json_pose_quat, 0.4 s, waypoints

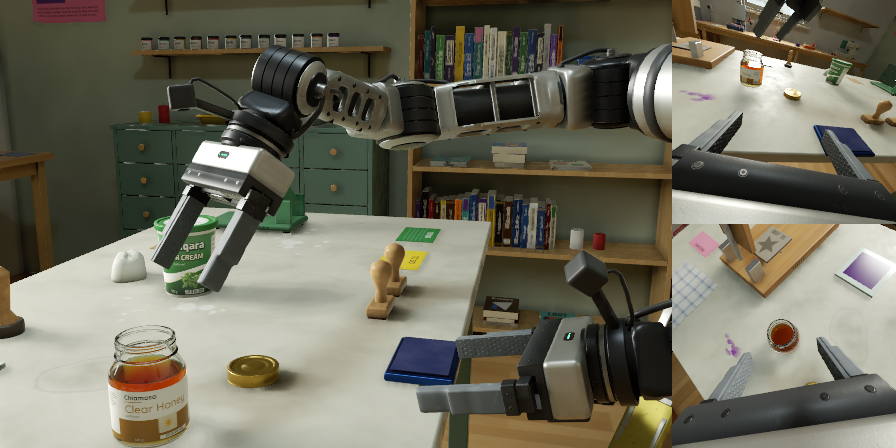R 685 -173 153, 58 10 -81, 17 -98 0, 88. L 493 -14 64, 56 -80 -24, -82 -57 0, 110. Camera 863 429 325, -48 -85 -21, -87 49 -1
{"right": {"position": [0.685, -0.173, 0.153], "rotation": [0.027, -0.948, -0.082, -0.308], "gripper": 0.088}, "left": {"position": [0.493, -0.014, 0.064], "rotation": [0.285, 0.700, -0.364, 0.545], "gripper": 0.110}}

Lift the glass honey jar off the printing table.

{"right": {"position": [0.731, -0.160, 0.096], "rotation": [0.028, -0.948, -0.082, -0.308]}, "left": {"position": [0.494, -0.015, 0.065], "rotation": [0.285, 0.698, -0.365, 0.546]}}
